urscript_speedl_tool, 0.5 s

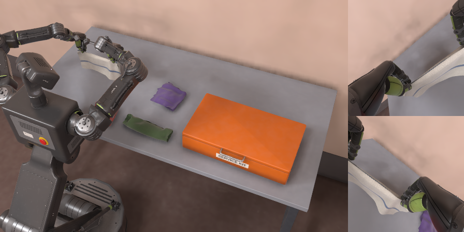R -352 1374 1663, -2 100 6, 36 -5 93, 0, tips 15 38 125, 21 52 126, 5 51 125, -13 47 122, -28 49 109. L -531 1375 1755, 7 100 2, -51 5 -86, 0, tips 15 -38 125, 21 -52 126, 4 -52 126, -12 -47 122, -28 -49 110. Base. Camera 1562, -2 74 67, 100 2 0

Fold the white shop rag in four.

speedl(in_tool([0.065, -0.114, -0.001, 0.03, 0.00, -0.03]), a=5) # right
rq_move(255) # right
set_thumb([0.000, 0.000, 0.000]) # right
set_index([0.000, 0.000, 0.000]) # right
set_middle([0.000, 0.000, 0.000]) # right
set_ring([0.000, 0.000, 0.000]) # right
set_little([0.000, 0.000, 0.000]) # right
speedl(in_tool([-0.047, 0.131, -0.009, -0.02, 0.01, -0.03]), a=5) # left
rq_move(255) # left
set_thumb([0.000, 0.000, 0.000]) # left
set_index([0.000, 0.000, 0.000]) # left
set_middle([0.000, 0.000, 0.000]) # left
set_ring([0.000, 0.000, 0.000]) # left
set_little([0.000, 0.000, 0.000]) # left
set_base([0.000, 0.000, 0.000])
